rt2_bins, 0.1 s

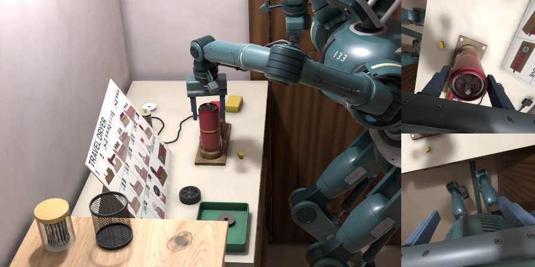R 229 -37 275, 0 0 -100, -16 -99 0, 110. L 491 44 145, 0 -1 -100, 100 -7 0, 67. Base. Camera 562 1621 1077, -2 -85 -53, -100 7 -7

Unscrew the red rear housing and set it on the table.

0 128 128 128 128 128 128 0 128 128 129 128 127 81 87 128 128 128
